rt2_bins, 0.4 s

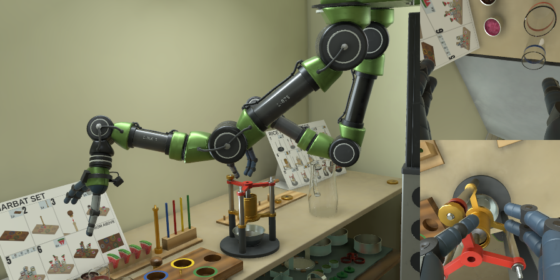R 507 -113 246, 0 0 -100, -48 -88 0, 30, tips 0 -22 145, 12 25 147, -12 25 147. L 728 505 276, 47 14 -87, -80 49 -35, 126, tips 0 75 145, 12 -74 147, -12 -74 147. Base. Camera -213 1584 744, 44 -88 -20, -90 -43 -5

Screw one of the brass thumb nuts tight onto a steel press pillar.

0 131 136 128 128 128 128 176 128 125 128 128 128 128 128 128 128 128 128 128 128 128 128 0 128 128 128 128 128 128 128 128 128 128 128 128
